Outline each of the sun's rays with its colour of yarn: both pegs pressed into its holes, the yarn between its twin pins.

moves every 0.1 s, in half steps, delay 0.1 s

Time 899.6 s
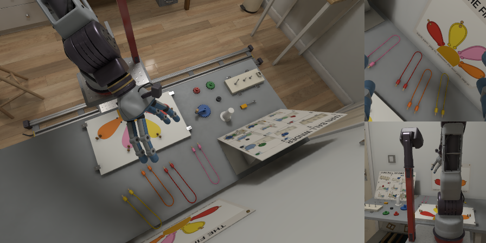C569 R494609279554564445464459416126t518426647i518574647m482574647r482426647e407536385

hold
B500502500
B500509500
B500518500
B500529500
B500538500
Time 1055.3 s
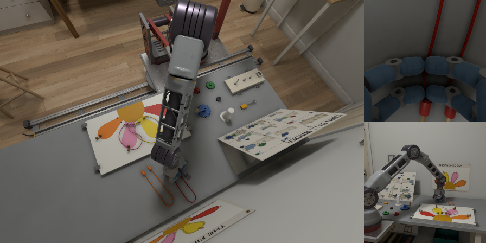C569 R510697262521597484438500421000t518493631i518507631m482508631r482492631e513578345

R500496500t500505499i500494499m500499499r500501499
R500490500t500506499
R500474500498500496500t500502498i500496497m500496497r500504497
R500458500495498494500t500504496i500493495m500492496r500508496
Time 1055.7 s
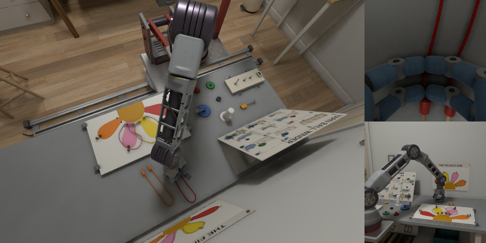C569 R510696262521597484438500422000t518494633i518506633m482508632r482491632e513577346

R496434502490498489500t500506494i500489492m500489494r500511494
R494414501489496485500t500507495i500488493m500488494r500511494
R487398501487494482500m500489494r500511494
R484394499486492480500
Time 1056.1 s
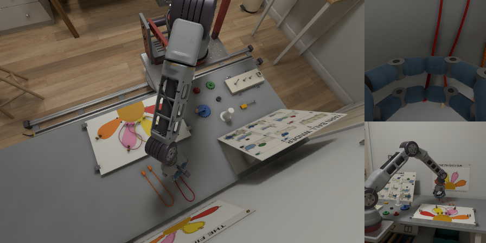C569 R510683262527594479439500421000t518495631i518505632m482506631r482493631e512571351

R482394499486494480500
R482398499486494480500i500489493
R485416500488496484500
R489440501492496488500
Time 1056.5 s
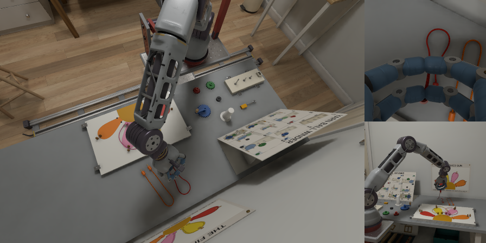C569 R507662262541587472443500418000t518495631i518505632m482506632r482493632e508564360

R496468500497498493500
hold
hold
R500500500
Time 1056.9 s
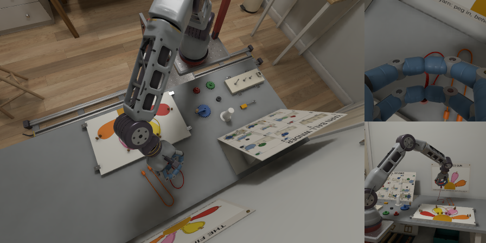C569 R505653262546583469444500417000t518495631i518505632m482506632r482493632e507562362

hold
hold
hold
hold
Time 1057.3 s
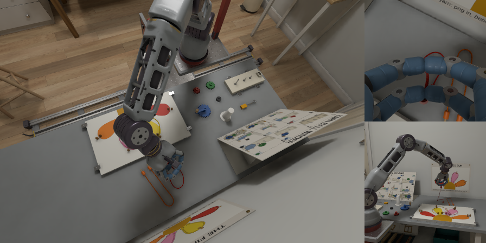C569 R505653262546583469444500417000t518495631i518505632m482506632r482493632e507562362

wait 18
R500478500498498496500
R498450501495498494500
R496418502493496490500
R495398503491496486500
R491386500491494485500
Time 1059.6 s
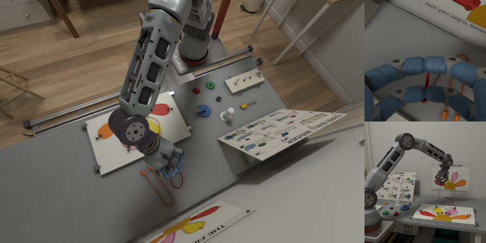C569 R505644262550580467445500416000t518495631i518505632m482506632r482493632e506560365

R491384500491494485500
R490394498491496485500
R489406501491496486500
R494442501
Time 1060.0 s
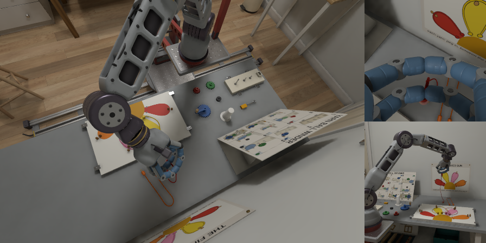C569 R504621262559572464448500415000t518495631i518505632m482506632r482493632e505557369

hold
hold
hold
hold
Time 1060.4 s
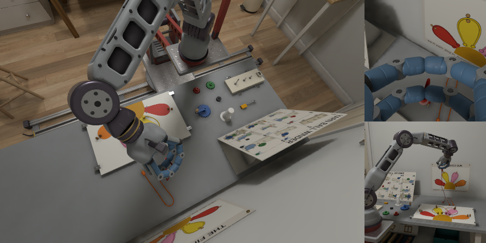C569 R503614262562570464449500414000t518495631i518505632m482506632r482493632e504557370

hold
hold
hold
R493498499497498495500
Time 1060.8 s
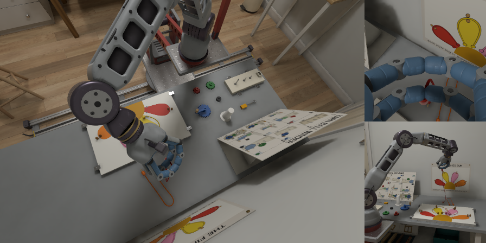C569 R503614262562570463449500414000t518495631i518505632m482506632r482493632e504557370

R487498500496498491500
R484504503496498491500
R488504508497498493500
R489478510497498493500
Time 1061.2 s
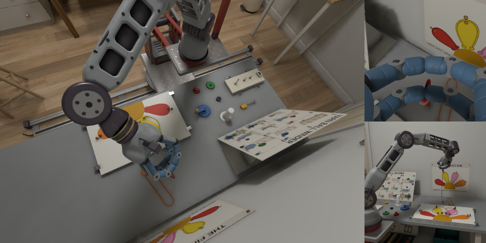C569 R501613262565566463450500413000t518495631i518505632m482506632r482493632e502558369

R489442514495500494500
R488408521496500495500
R487392530497500495500
R486388542497500495500
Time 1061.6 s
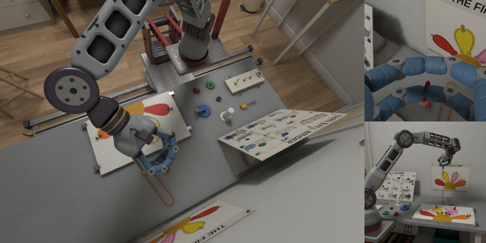C569 R499604265568562461451500413000t518495631i518505632m482506632r482493632e501556372

R487398552497500495500
R487430563497500495500
R487462572497498495500
R485486586497498495500
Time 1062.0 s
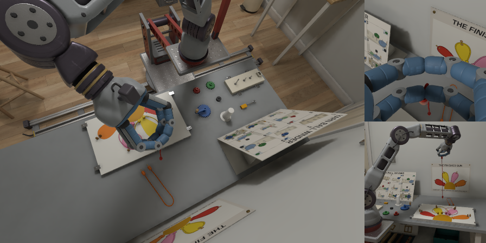C569 R496584275570559460450500413000t518495631i518505632m482506632r482493632e502551380

R479498598497500495500
R477506608497500495500
R479506611497500495500
R483506601497498495500
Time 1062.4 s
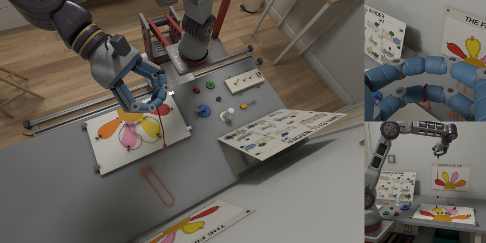C569 R492582294572555458450500413000t518495631i518505632m482506632r482493632e505544395

R491506586498498496500
R499512564498498496500
R509516553
R517532536500500496500
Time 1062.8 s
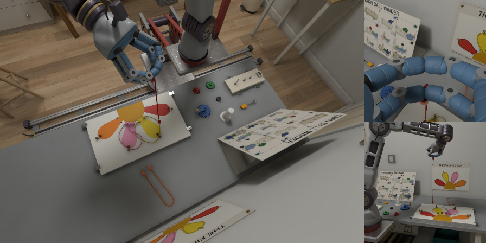C569 R490583312574551457451499413000t518495631i518505632m482506632r482493632e510540406

R523542527
R532548512498500496500
R543542502
R554536488498498496500
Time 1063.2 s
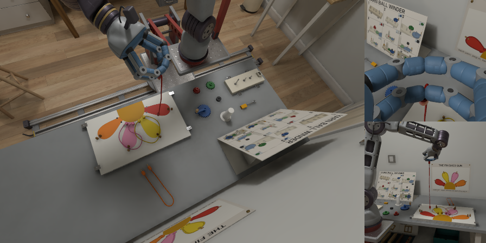C569 R495591318576549457450500413000t518495631i518505632m482506632r482493632e513538410

R560534481
R562538476498500496500
R562542478
R561556479498500496500
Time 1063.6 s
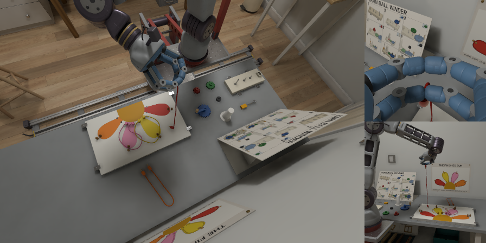C569 R507598314577547457451500413000t518495631i518505632m482506632r482493632e516538410

R556568483498500496500
R546580494497500495500
R537586514
R522588543498502496500
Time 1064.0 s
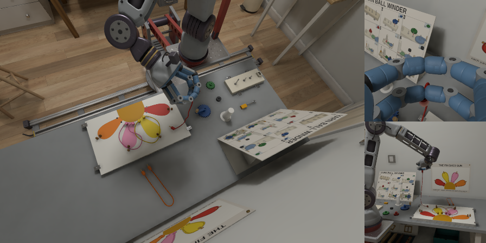C569 R518612311578544456451500413000t518495631i518505632m482506632r482493632e517538407

R506586566496502495500
R483586574496500495500
R464586570497498495500
R444582559
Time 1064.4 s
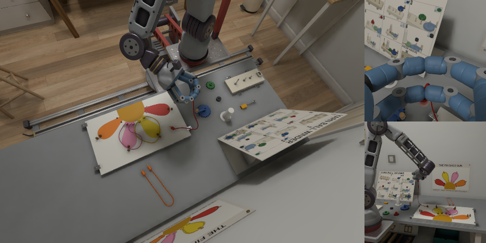C569 R520629322579540454450500413000t518495631i518505632m482506632r482493632e513539405

R430580548498500496500
R419578540498500496500
R415578535497500495500
R412574523
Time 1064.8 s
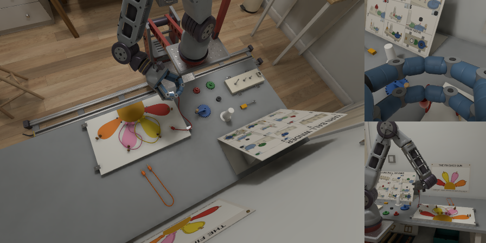C569 R507646333581536454450500413000t518495631i518505632m482506632r482493632e497545398

R408572512498500496500
R405570504498498496500
R407572503498500496500
R422568503498500496500
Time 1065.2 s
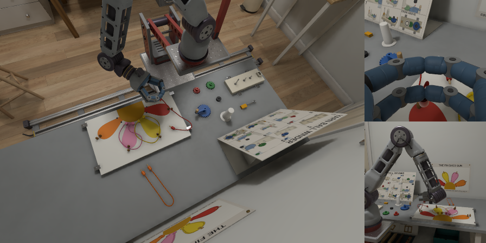C569 R488660337582533453451500413000t518495631i518505632m482506632r482493632e477558392

R441564501
R462554500
R478544499
R489526501500500500500
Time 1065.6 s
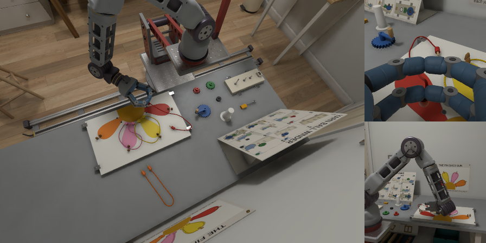C569 R476673337583530453451500413000t518495631i518505632m482506632r482493632e463571389

R496510500
hold
hold
hold
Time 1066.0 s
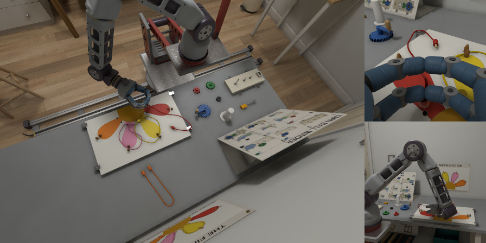C569 R474677337583530453451500413000t518495631i518505632m482506632r482493632e460573388

hold
hold
hold
hold
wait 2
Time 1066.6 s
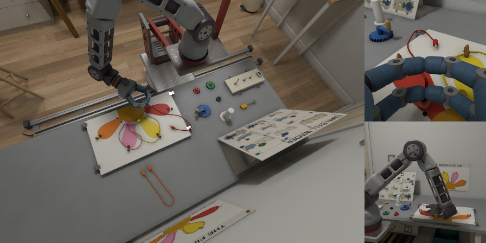C569 R474677337583530453451500413000t518495631i518505632m482506632r482493632e460573388

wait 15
R496502502
R495504503
R493504503
R495504503
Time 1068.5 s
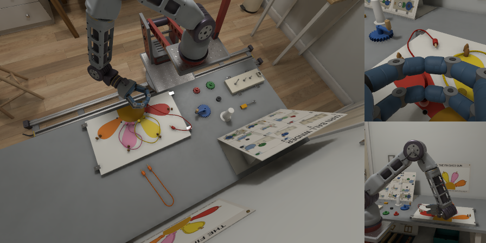C569 R474677337583530453451500413000t518495631i518505632m482506632r482493632e460574388

R496506502
R500508500
R500510500
R500510500
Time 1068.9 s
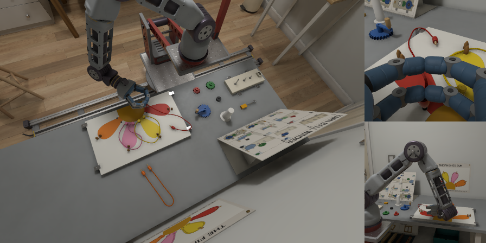C569 R473678338583530453451500413000t518495631i518505632m482506632r482493632e459575388

R499510498
R498508496
hold
hold
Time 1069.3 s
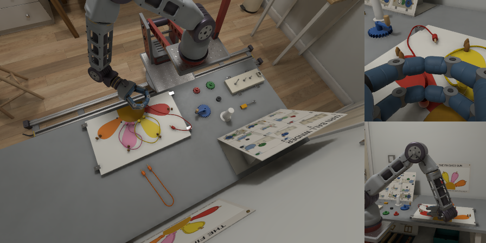C569 R473680337583530453451500413000t518495631i518505632m482506632r482493632e458576387

hold
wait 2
R500506500
R500510500
R502512499
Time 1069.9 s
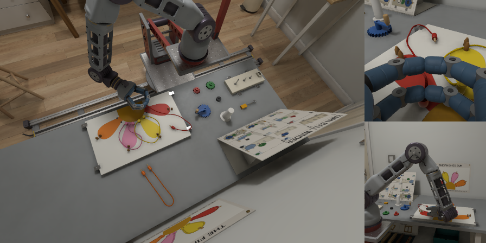C569 R473681337583530453451500413000t518495631i518505632m482506632r482493632e458576387

R502512499
R502514499
R502516499
R502514499
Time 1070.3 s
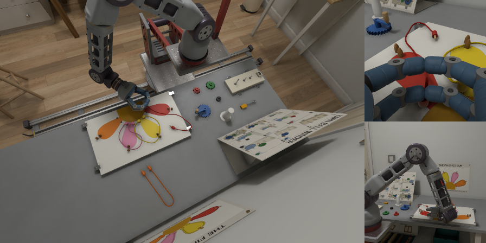C569 R473682337583530453451500413000t518495631i518505632m482506632r482493632e457578387

R500516500
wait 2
R502510499
R500504500
R500498500
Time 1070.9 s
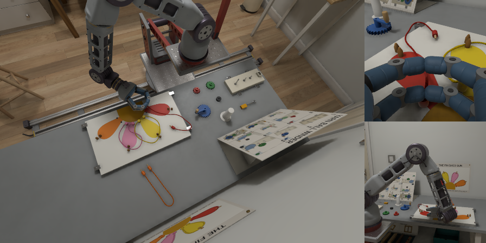C569 R473682337583531453451500413000t518495631i518505632m482506631r482493631e457578387

R500496500
hold
hold
hold
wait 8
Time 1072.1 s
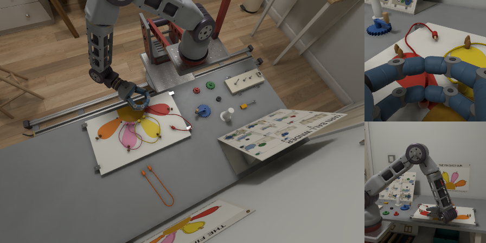C569 R473682337583530453451500413000t518495631i518505632m482506632r482493632e457577387

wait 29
Rt500501498i500496496m500496496r500504496
Rt500490499i500509498m500509498r500493498
R501498497t500483500i500518499m500517499r500484499
R510488493504500509500t500483502i500518500m500518500r500483500
R523476483509500520500r500488501
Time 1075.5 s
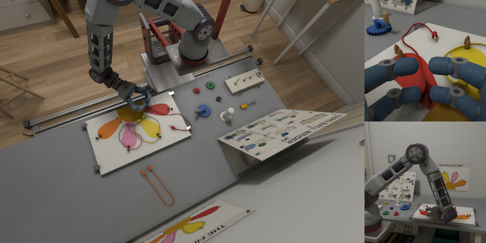C569 R473682337583531453451500413017t518483631i518515630m482515630r482484630e457577387

R542464472517500532500t500496500m500506500r500495500
R556462459523500540500m500501500
R568468451526500547500
R576480445527500549500t500500499
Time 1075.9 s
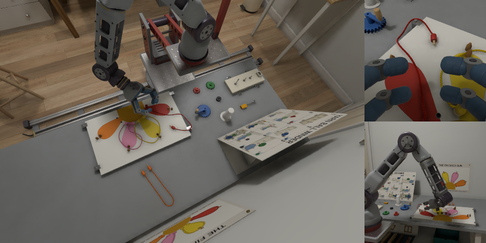C569 R482676331573555459451500413032t518476631i518524631m482524631r482476631e473563387

R580492443527500549500
R579500442527500549500
R579512442527500549500
R578520444526500547500
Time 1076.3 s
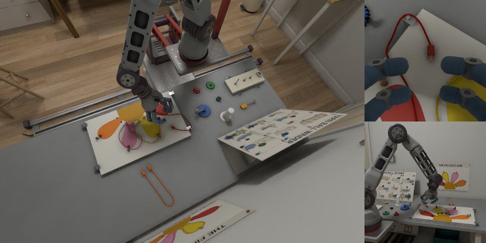C569 R497675319548583473452500413032t518476631i518524631m482524631r482476631e498550385

R571532448521502541500
R560540453515502533500
R542542467509502520500
R525534482
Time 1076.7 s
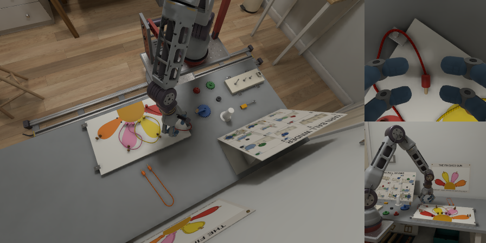C569 R510683309524596486452499413032t518476631i518524631m482524631r482476631e513550378

R510518493
R504508498
hold
hold
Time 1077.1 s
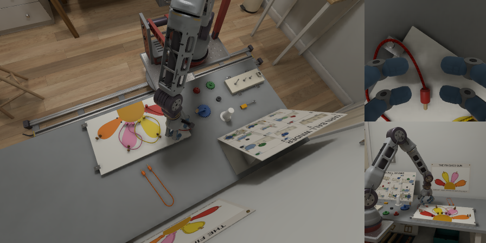C569 R512686308522597486451499413032t518476631i518524631m482524631r482476631e515552374

Rt500502500i500498500m500498500r500502500
R500504500502500499500t500505500i500495500m500495500r500505500
R500508500
R500510500502500499500t500504500i500495500m500495500r500505500
R498508501
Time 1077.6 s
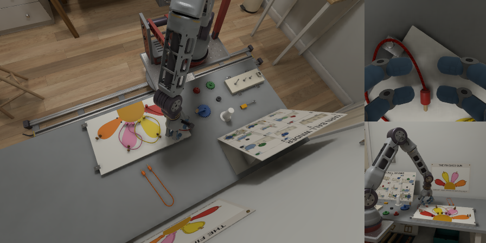C569 R512687308523597487451500413024t518480631i518520631m482520631r482480631e515552373

R500510500t500502500
R500510500t500499499i500497499m500497499r500503499
R500512500t500502498i500494497m500494497r500506497
R500512500t500501500i500499500m500500501r500501500
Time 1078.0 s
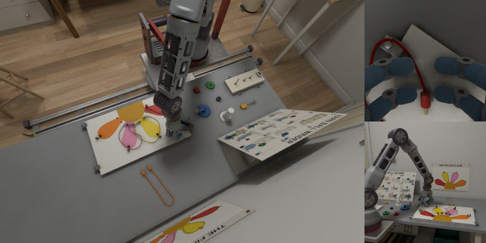C569 R512689308523597487451500413019t518481630i518517630m482516630r482483630e514553372

R500512500t500502500i500498500m500498500r500502500
R500510500t500500502i500503502m500503502r500497502
R500508500t500500501i500502501
R500508500
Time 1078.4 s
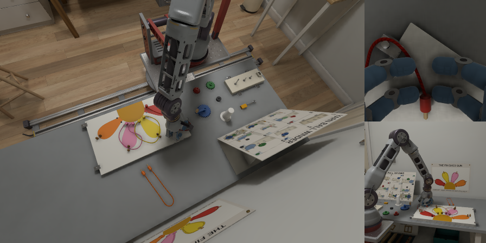C569 R512691308523597487451500413017t518483631i518515630m482515630r482485630e514554370

R500508500m500501500
R500500500
hold
Rm500501501
